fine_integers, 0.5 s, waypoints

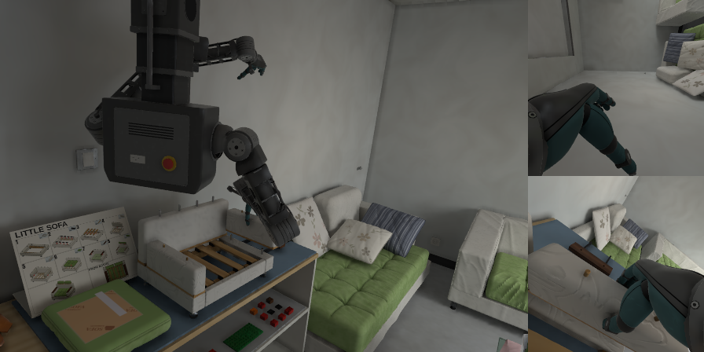R 449 -223 251, -1 0 -100, 89 -45 -1, 53, tips 15 13 124, 21 80 126, 4 80 125, -13 81 121. L 530 -138 912, 67 51 -54, -71 65 -27, 96, tips 15 12 123, 21 -106 124, 4 -106 125, -13 -107 122. Base. Camera -1032 -534 864, 95 18 -25, 21 -97 9
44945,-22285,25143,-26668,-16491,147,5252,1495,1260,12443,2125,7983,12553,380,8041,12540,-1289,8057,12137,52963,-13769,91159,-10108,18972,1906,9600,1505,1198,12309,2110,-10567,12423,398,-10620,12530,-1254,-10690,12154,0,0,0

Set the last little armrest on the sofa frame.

45181,-21955,24851,-26664,-16485,109,3780,1541,3800,12004,2071,6518,12346,372,7228,12413,-1235,7738,12163,52940,-13839,91160,-10108,18978,1890,9600,1503,1198,12309,2112,-10566,12424,398,-10619,12530,-1257,-10691,12154,14,7,-1
